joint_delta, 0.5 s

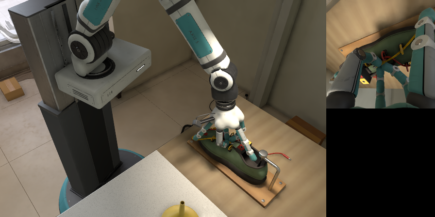R joints -6 25 116 -8 26 -73, 587 40 93, 24 -4 -97, 8 100 -2, 4, tips 0 -10 133, 105 -34 136, 6 8 134, -7 8 134, -102 -33 138. Torso joints 736. Base. Camera 730 -590 825, -39 61 -69, 84 54 0

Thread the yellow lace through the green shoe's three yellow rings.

R503479485511537504496t500507494i496502503m495494494r506493493l502501501 B500500500
